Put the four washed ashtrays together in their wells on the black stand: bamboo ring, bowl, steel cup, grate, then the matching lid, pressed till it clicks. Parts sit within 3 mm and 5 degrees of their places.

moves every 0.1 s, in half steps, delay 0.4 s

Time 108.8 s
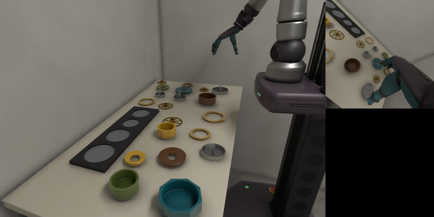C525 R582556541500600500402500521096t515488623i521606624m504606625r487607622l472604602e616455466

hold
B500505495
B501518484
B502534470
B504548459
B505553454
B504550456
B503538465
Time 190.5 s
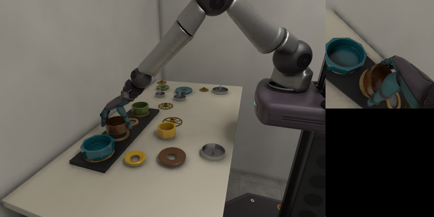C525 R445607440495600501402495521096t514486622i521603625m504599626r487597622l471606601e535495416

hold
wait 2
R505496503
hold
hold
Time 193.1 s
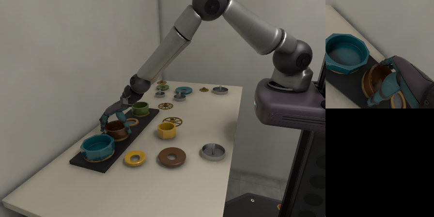C525 R445611440495600501402495521096t514484622i521603625m504599626r487597622l471606601e534497420

R507450504t500501500i500503498m500507498r500509498l500499501
R522438505500498500500t500503502i500502499r500509498
R538440503t501504503i500494502m500497500r501499500l501496503
R559456504500494500500t501511504i500494501
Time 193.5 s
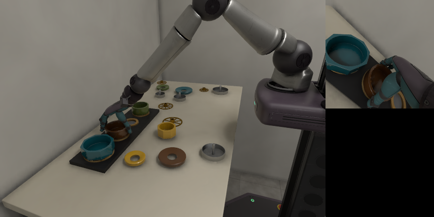C525 R445610440495600501402495521096t514482620i521607624m504603626r487600622l471608599e534496419

R578476505500492498500t501507503m500495501r500496501
R590490506500490498500t500506502m500497500r500498500
R607498506500488498500t500504502i500505499m500500499l500497502
R622500503500484500500t500501500i500507498r500499500l499500500
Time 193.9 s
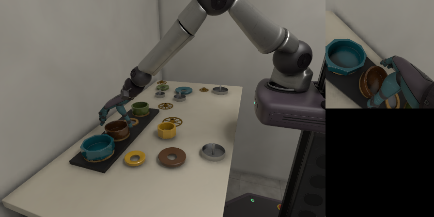C525 R449601440495600501402495520096t515486622i521600626m504604625r488603622l472604602e539489417

R636500501500480500500t500506501i500504499m500499500l500498501
R642500498500478500500t499500500i500504499
R642504498500478500500t500504501i500501500m500497501
R640510498500482500500t500498499i500502499m500499500
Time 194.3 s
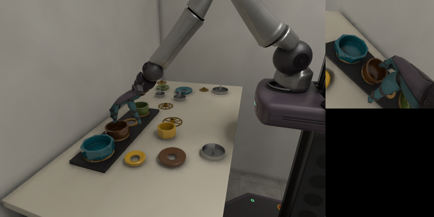C525 R462601441496600501401496515092t515493625i521598627m504602625r487601622l472602604e547480443

R622514501498486500500t500502500i500501500
R597518501498490500500t500497499
R564516501i500498500
R535510500
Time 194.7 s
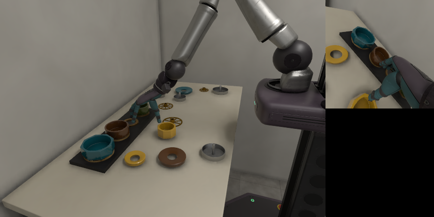C525 R483601441496600501400496504090t515496625i521602626m504600626r487601622l473598606e559477464

hold
hold
hold
hold
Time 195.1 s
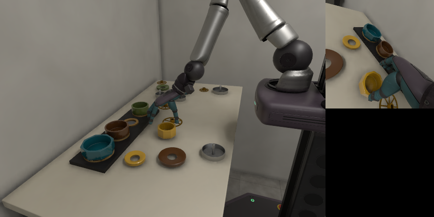C525 R498604441496600500400496499091t515494624i521600625m504600625r487601622l473598606e564478472

R502512501
R504526501
R504540501
R504546499
R502542500
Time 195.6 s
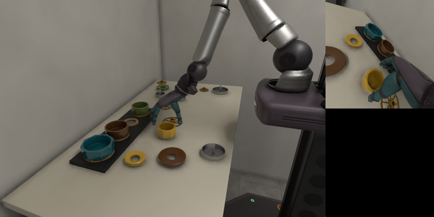C525 R499604441496600500400496499091t515493624i521600625m504600625r487601622l473598606e564478473

R502534500
R502520500
hold
R502502500500500500500
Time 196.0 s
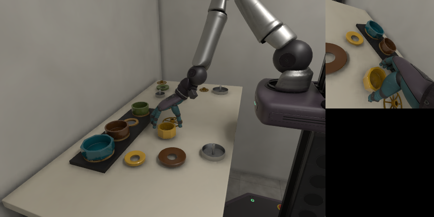C525 R499610441496600500400496499091t515493624i521600625m504600625r487601622l473598606e560485477

Rt500507500i500494500m500494500r500495500l500494503
Rt500513500i500488500m500488500r500489500l500488504
Rt500512500i500488500m500488500r500489500l500488503
Rt500511500i500501500m500488500r500489500l500495501
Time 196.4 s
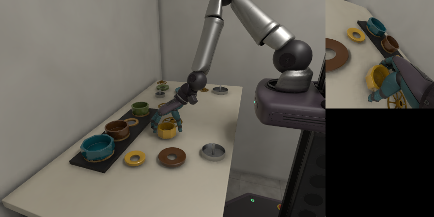C525 R499614441496600500400496499091t515493624i521600625m504600625r487601622l473598606e558487478

Rt500504500i500499500m501500500r500494500l499503499
Rt500514501i500494501m500499500
Rt500523499i500487500m500496499
Rt500525498i500487500m500493499r500497500
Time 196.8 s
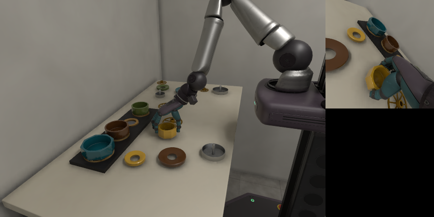C525 R499614441496600500400496499073t515502624i521590625m504590625r487591622l474583611e558487478

Rm500492499l499503499
Rt501523498i500486500
hold
R502494501
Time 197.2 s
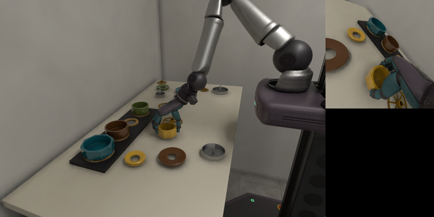C525 R499614441496600500400496499071t515505625i521591625m504591625r487587622l473584611e558487478

R502486501
R502476501
R502468500
R502466500
R502468500
R502476500
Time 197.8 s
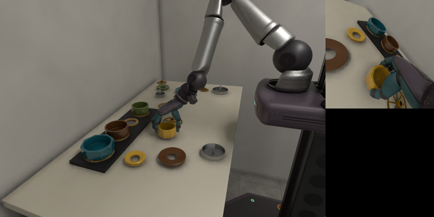C525 R499613441496600500400496499071t516505625i521591625m504591625r487586622l473584611e559486477

hold
hold
hold
hold
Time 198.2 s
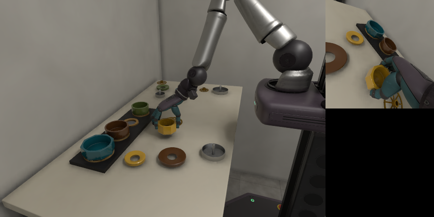C525 R499608441496600500400496499071t516505625i521591625m504591625r487586622l473584611e562481474

R483496513
R459494527
R429492545
R409490558
R397488565
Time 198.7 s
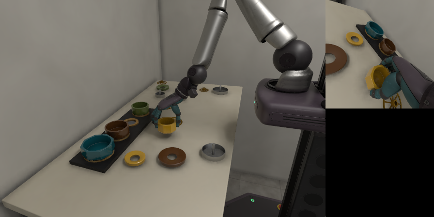C525 R499607441496600500400496499071t516505625i521591625m504591625r487586622l473584611e562481474

R389486569
R387486567
R387488567
R393492566t499523498i499487500r501497500
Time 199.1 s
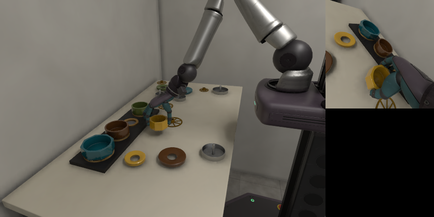C525 R486607449497600500400497499071t516505625i521591625m504591625r487586622l473584611e559482472

R402496561
R422504550
R441510537
R466510521
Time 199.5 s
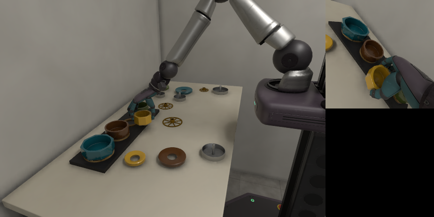C525 R468605460497600500400497499071t516505625i521591625m504591625r487586622l473584611e552485468

hold
R495500503
hold
hold
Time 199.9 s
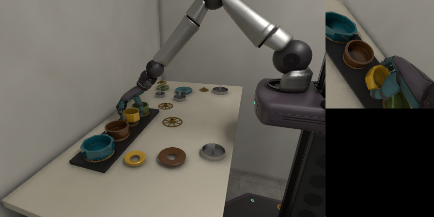C525 R457607466497600500400497499071t515505624i521591625m504591625r487586622l473584611e546491466

hold
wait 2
R502500501
R502504500
R502510500
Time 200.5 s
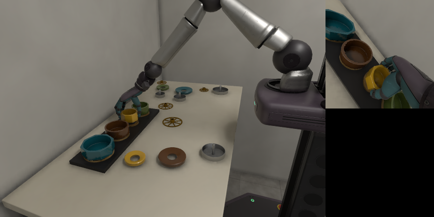C525 R456607467496600500400496499071t515505624i521591625m504591625r487586622l473585610e546491466

R502512500
R502512501
R502510501
hold
hold
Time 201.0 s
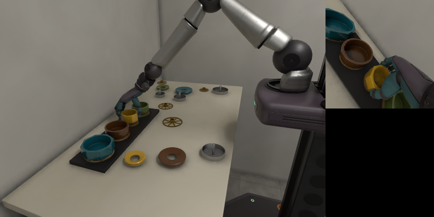C525 R456609467496600500400496499071t515505624i521591625m504591625r487586622l473585610e545493467

R502500500
Rt501523498m500492500l500502499
hold
hold
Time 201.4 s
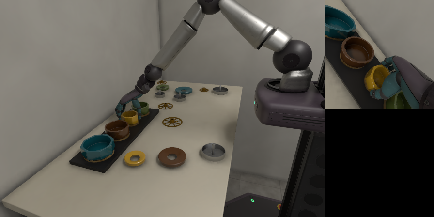C525 R456610467496600500400496499071t515505624i521591625m504591625r487586622l473585610e545494468

Rt500512500i500493500m500496500r500498500l499502499
Rt499500500i500500501m500500499r500501500l499501500
Rt500498500i500502500m500502500r500502500l499504499
Rt500496500i500504500m500504500r500505500l499506498
Rt500492500i500508499m500508500r500509499l500509497
Rt500492500i500506500m500506500r500510500l500511496
Rt500496500i500502500m500502500
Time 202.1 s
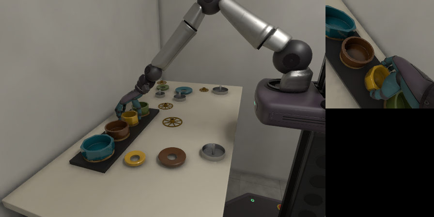C525 R456610467496600500400496499074t515503624i521592626m504592625r487587622l473584611e545494468

Ri500499500
Rl499506498
R502496501
R502488501
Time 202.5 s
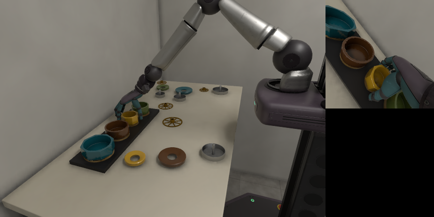C525 R456611467496600500400496499088t515495624i521598625m504599625r487598622l473593608e545494468

R502472501
R502454501
R502438500
R502432500
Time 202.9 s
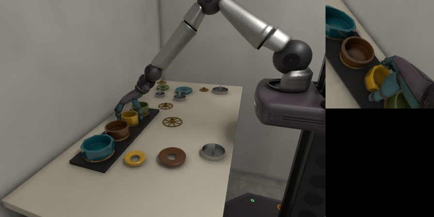C525 R456610467496600500400496499087t515496624i521598625m504598625r487599622l472598606e545494467

R502440500e513462460
R502456501e506472468
R502474500e502484477
Re500494490
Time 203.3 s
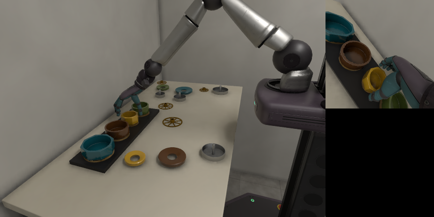C525 R456602467496600500400496499087t515496624i521598625m504598625r487599622l472598606e547488464

hold
hold
hold
Ri500501500m500499500
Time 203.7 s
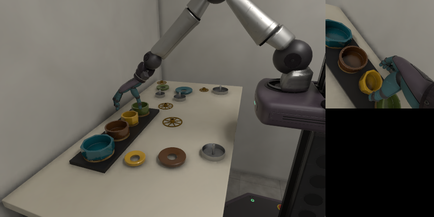C525 R456597467496600500400496499087t515496624i521598625m504598625r487599622l472598606e548485460

Rt500498500i498503500m500486498r500493500l500499501
Rt500495499i496505499m501460483r501465492l502480505
Rt500493499i495506499m502453464r502445469l506452495
Rt500494499i496505499m502463453r503452453l507443468
Rr501476455l503463451
Rr501495473l501489462
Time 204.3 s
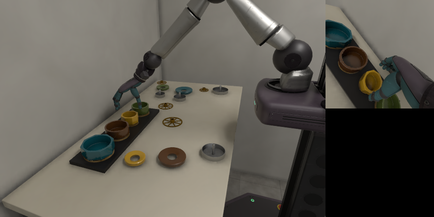C525 R456597467496600500400496499082t515494624i519601625m504580622r487587621l473593608e548484460

Rl499503483
Rr500501496l500502495
R512498507t500514501i500491501l501501496
R535500524500504498500t500517501i500488501
